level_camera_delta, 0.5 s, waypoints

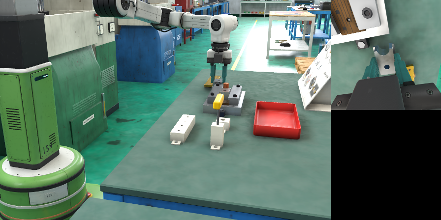R 216 341 1435, 0 100 -1, -96 0 27, 35. Base. Camera 398, 0 31 95, 100 1 0

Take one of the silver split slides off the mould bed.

R500522500500500500465 B500500500
